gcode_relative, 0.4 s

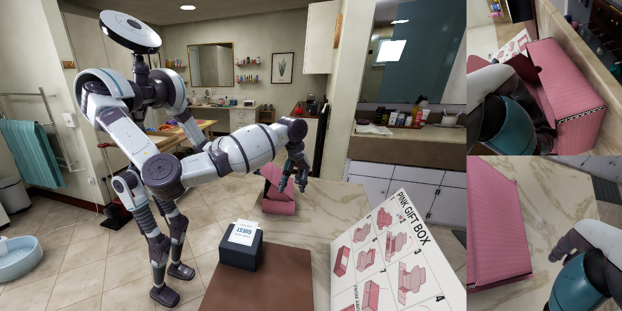R 785 -68 144, -11 -35 -93, 54 77 -35, 82, tips 21 -11 153, 21 127 153, 9 55 93. L 673 139 90, 90 18 -40, -19 98 1, 0, tips 22 -48 152, 25 -65 154, 9 -56 78. Base. Camera 835 -812 585, -34 86 -38, 93 36 -3

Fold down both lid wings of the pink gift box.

T1 G91 G1 X-5.2 Y66.5 Z-1.0 A-1.2 B13.4 C-10.1 S81.3
T2 M100 (thumb) -2.9 25.1 10.0
T2 M100 (index) -5.0 -25.1 12.5
